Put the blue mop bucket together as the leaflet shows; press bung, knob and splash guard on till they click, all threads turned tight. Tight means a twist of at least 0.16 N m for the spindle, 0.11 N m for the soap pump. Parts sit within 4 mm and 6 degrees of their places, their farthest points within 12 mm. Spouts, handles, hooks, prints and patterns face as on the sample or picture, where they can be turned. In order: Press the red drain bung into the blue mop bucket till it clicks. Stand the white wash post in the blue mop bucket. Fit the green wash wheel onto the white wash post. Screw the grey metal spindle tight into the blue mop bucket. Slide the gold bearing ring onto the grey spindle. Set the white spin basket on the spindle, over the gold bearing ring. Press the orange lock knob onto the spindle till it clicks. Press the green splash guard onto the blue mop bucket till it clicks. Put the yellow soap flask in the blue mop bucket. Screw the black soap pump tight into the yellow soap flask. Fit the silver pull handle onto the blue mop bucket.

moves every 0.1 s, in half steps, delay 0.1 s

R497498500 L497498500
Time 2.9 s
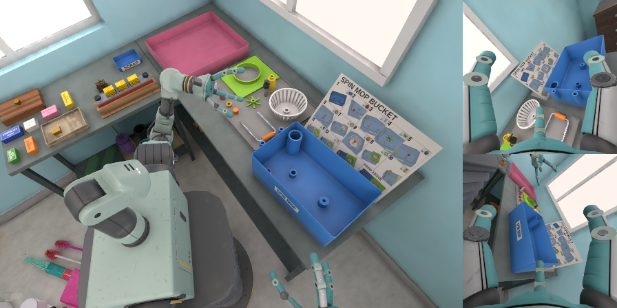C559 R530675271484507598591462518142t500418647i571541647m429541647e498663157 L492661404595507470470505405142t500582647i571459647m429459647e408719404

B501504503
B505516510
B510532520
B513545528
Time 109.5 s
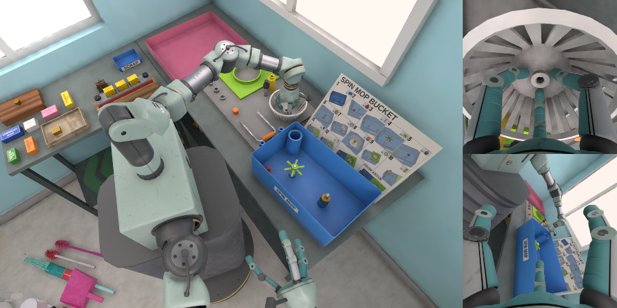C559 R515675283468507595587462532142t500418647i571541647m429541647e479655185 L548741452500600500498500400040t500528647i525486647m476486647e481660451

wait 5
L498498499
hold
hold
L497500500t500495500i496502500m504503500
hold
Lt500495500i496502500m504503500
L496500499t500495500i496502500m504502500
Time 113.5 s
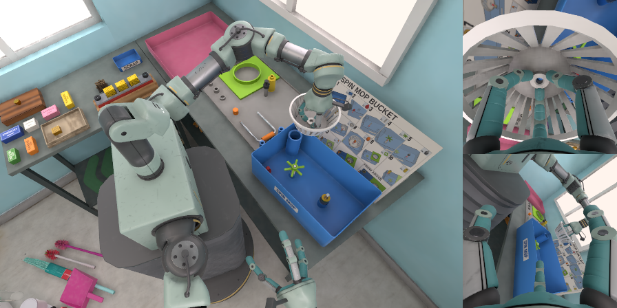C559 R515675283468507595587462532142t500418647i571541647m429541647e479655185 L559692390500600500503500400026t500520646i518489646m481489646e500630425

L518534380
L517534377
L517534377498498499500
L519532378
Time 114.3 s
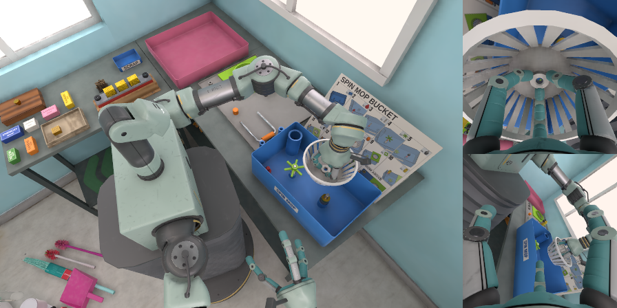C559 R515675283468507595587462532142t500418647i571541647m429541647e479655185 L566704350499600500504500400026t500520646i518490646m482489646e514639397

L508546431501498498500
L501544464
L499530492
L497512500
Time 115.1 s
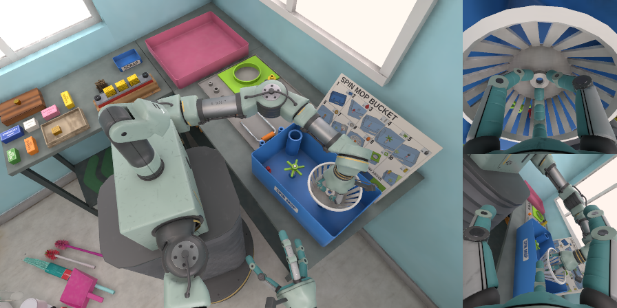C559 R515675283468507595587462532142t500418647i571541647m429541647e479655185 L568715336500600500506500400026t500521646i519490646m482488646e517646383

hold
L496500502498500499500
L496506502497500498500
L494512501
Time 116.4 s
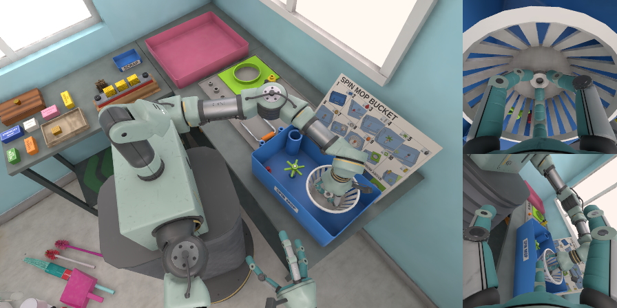C559 R515675283468507595587462532142t500418647i571541647m429541647e479655185 L568719336501600499506499400026t500521646i518490646m482489646e517651385

L497522500
L496518502
L496516502
L496512502
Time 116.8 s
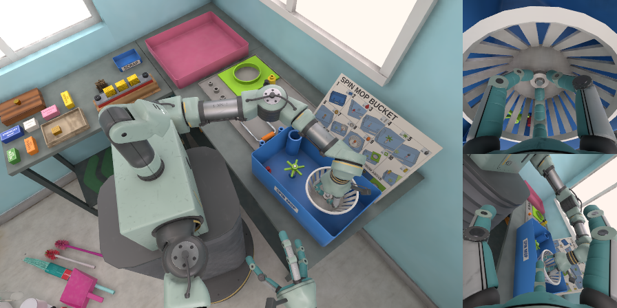C559 R515675283468507595587462532142t500418647i571541647m429541647e479655185 L568723336501600499506499400026t500521646i518490646m482489646e517653385

hold
L497500500
hold
hold
Lt500493498i492505497m508505497
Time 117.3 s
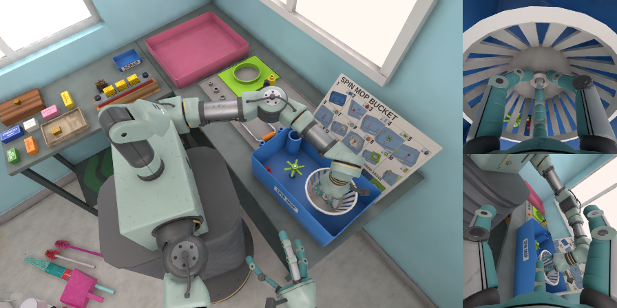C559 R515675283468507595587462532142t500418647i571541647m429541647e479655185 L568725336501600499506499400027t500521647i519490646m482489646e517654385

Lt500501500i499500500m501500500
Lt500501500i501499500m499499500
L496494502t500503500i502499500m498499500
L496476502t500503500i503499500m497498500
L495452504t500505500i505498500m495498500
L492418511i504498500m496498500
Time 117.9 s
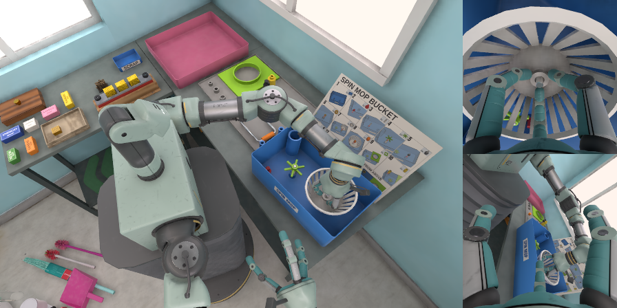C559 R515675283468507595587462532142t500418647i571541647m429541647e479655185 L568722336501600499506499400035t500525647i522488647m478487646e517652385

L482398524t500503500
L464398550500502500500i501499500m499500500
L445416576
L430444600499502502500
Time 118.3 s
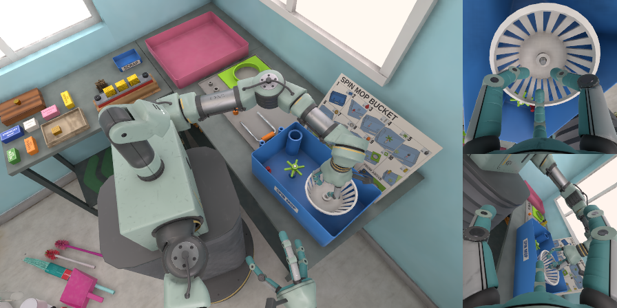C559 R515675283468507595587462532142t500418647i571541647m429541647e479655185 L563706342501600499505499400040t500528647i525486647m476486646e514640395

L423466610499502502500
L421482613
L421492613
L420498615502502501500
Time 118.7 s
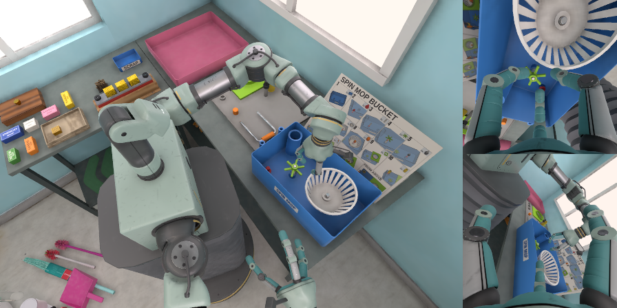C559 R515675283468507595587462532142t500418647i571541647m429541647e479655185 L552702359501600498504498400041t500528647i525486647m476486646e508636412

L420500615e432504611
L420500615
L420500615500502503500
L420500615
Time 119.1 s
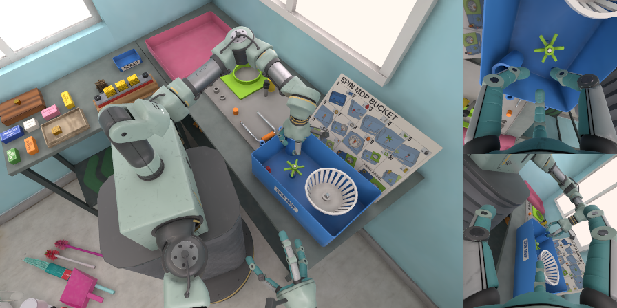C559 R515675283468507595587462532142t500418647i571541647m429541647e479655185 L537702381501600499503499400041t500528647i525486647m476486646e492636437

L420502615
L421500613500502500500
L421500613
L421500613500504500500
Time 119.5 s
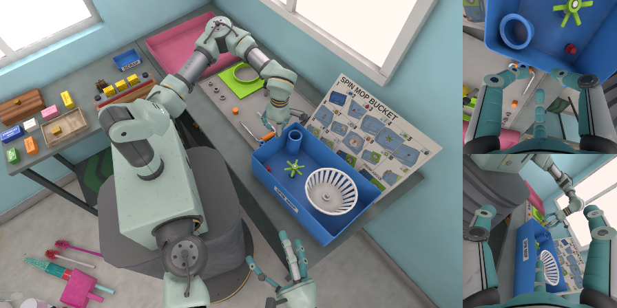C559 R515675283468507595587462532142t500418647i571541647m429541647e479655185 L524702401501600499502499400041t500528647i525486647m476486646e474636453

L420500615
L420502615502502501500
L421500613502502501500
L421502613
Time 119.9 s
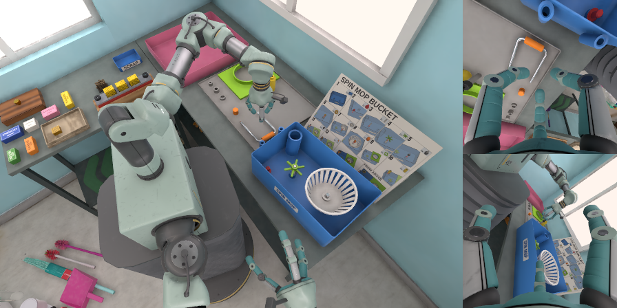C559 R515675283468507595587462532142t500418647i571541647m429541647e479655185 L510703421501600499500499400041t500528647i525486647m476486646e453638463

L421504613
L421512613502502501500
L423524610
L429546602
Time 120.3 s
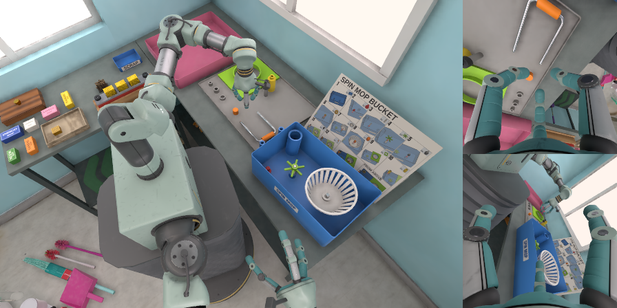C559 R514675283468507595587462532142t500418647i571541647m429541647e479655185 L497705441500600499499499400041t500528647i525486647m476486646e431644468

L437568590500502500500
L450590570
L465600549
L480590525502502501500
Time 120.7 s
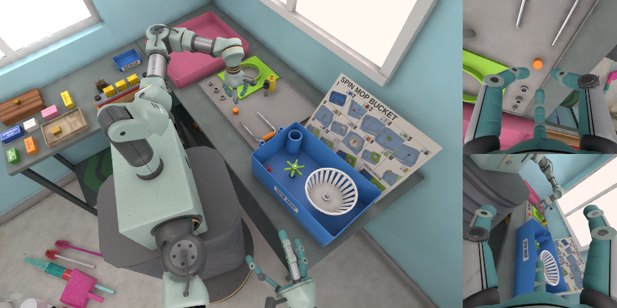C559 R514675283468507595587462532142t500418647i571541647m429541647e479655185 L488717453500600499498499400041t500528647i525486647m476486646e420650469

L490570510
L497540500
hold
hold
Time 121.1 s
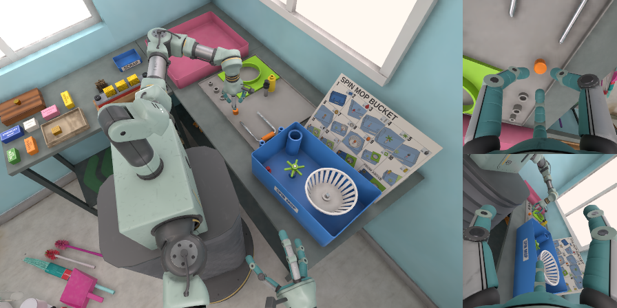C559 R515675284468507595587462532142t500418647i571541647m429541647e479655185 L487728455499600499497499400041t500528647i525486647m476486646e419654469

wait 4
L501496498
hold
hold
hold
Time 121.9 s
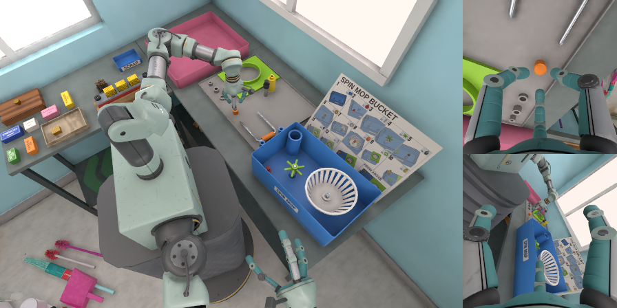C559 R515675283468507595587462532142t500418647i571541647m429541647e479655185 L487728455500600499497499400041t500528647i525486647m476486646e420654469

L497516500
L498534499501500498500
L497550498
L497552498e516504499
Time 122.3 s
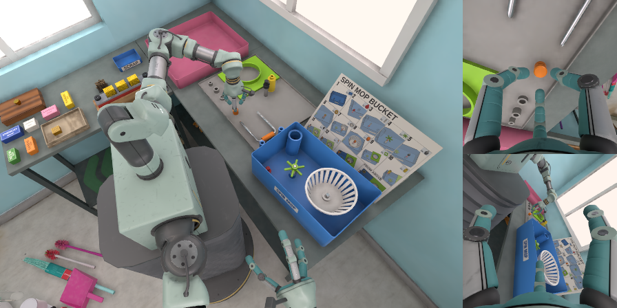C559 R515675283468507595587462532142t500418647i571541647m429541647e479655185 L487733455500600500497500400041t500528647i525486647m476486646e420655469

L497544500
L498534499
L498520499
hold
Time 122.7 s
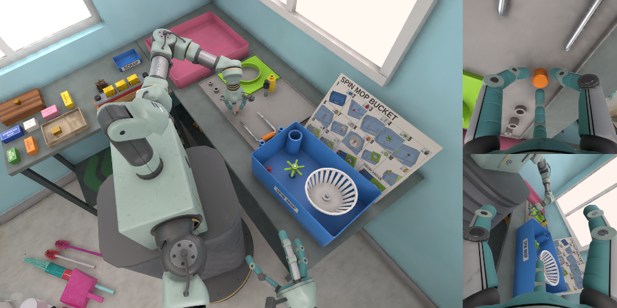C559 R515675283468507595587462532142t500418647i571541647m429541647e479655185 L487740455500600500497500400041t500528647i525486647m476486646e423656469

hold
L497498500
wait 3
Lt500494500i496502500m504502500
L500500500
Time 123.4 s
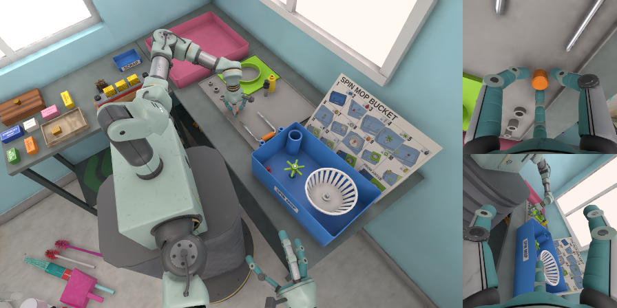C559 R515675283468507595587462532142t500418647i571541647m429541647e479655185 L487741455500600500497500400040t500528647i525486647m476486646e422656469

Lt500494500i496502500m504502500
Lt500494500i495502500m504502500
L498498499t500494500i496502500m504502500
Lt500494500i496502500m504502500
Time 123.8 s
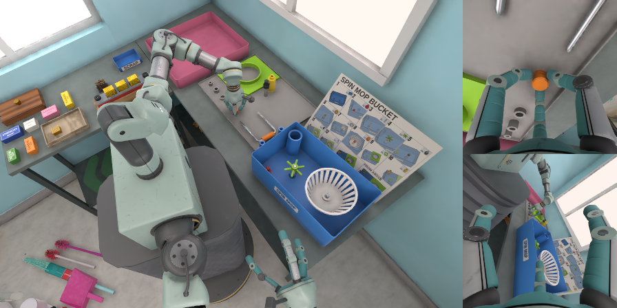C559 R515675283468507595587462532142t500418647i571541647m429541647e479655185 L487741455500600500497500400027t500520647i519489647m480489646e423656469

Lt500499500i498501500m500501500
L498494499t500488494i485509492m514509492
L497478500t500477486i472517480m528517481
L498454499501500498500t500469479i464521470m536521470
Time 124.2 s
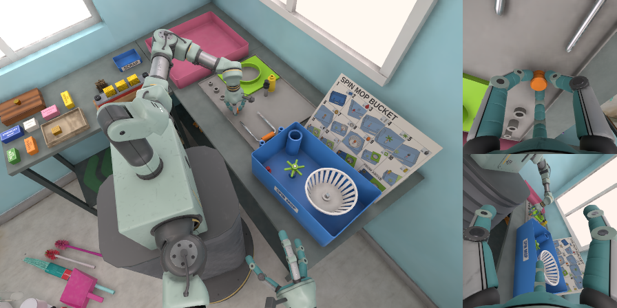C559 R515675283468507595587462532142t500418647i571541647m429541647e479655185 L487741455500600500497500400022t500517647i517490646m482490646e422656469

L500420497506500495500t500471481m536520472
L501394491510500493500i466520472
L506376485513500489500
L512372477514500488500
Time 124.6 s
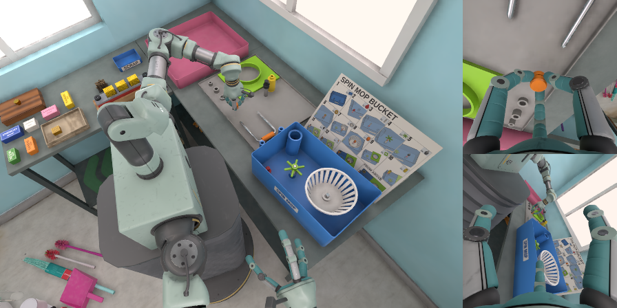C559 R515675284468507595587462532142t500418647i571541647m429541647e479655185 L487727455503600504497504400020t500515646i516490646m483490646e418653469

L521376464514500488500
L531384451512500487500
L541400433509500487500e557448497
L551418419507500487500
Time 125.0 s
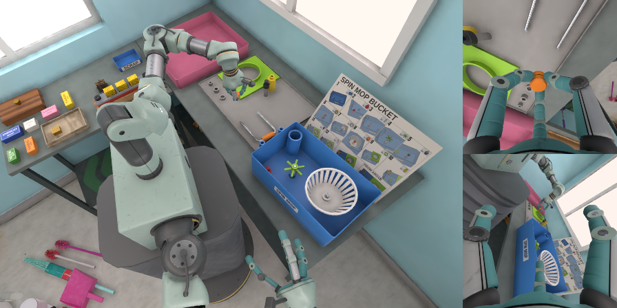C559 R514675283468507595587462532142t500418647i571541647m429541647e479655185 L491708450510599511498511401020t500515646i516490646m483490645e419650469

L561444406505500486500
L568468396501500486500
L570488393498502486500
L571498391495502486500
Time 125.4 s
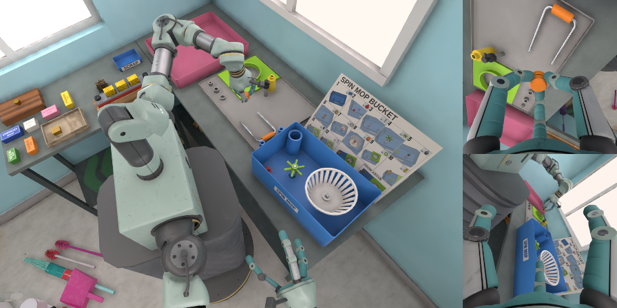C559 R515675283468507595587462532142t500418647i571541647m429541647e479655185 L501697435518597514499515401020t500515646i516490646m483490645e433640467

L571502391494502488500
L571504391491502491500
L571504391490502493500
L570504393489502495500e615492447
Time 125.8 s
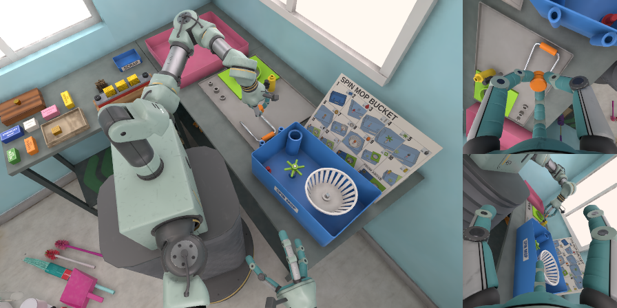C559 R515675283468507595587462532142t500418647i571541647m429541647e479655185 L516698413525596511499511401020t500515646i516490646m483490645e459636460

L570504393490502497500
L572502394488502499500
L573502392489500502500
L573502392489500505500
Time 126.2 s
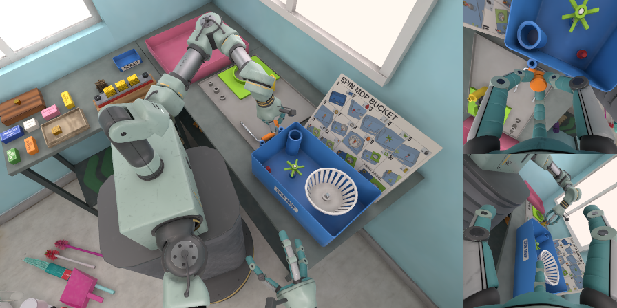C559 R515675283468507595587462532142t500418647i571541647m429541647e479655185 L529699394526596505498505400020t500515646i516490646m483490645e479636449

L573502392493500507500
L572504394493502510500
L572502394495502511500
L572504394493502513500
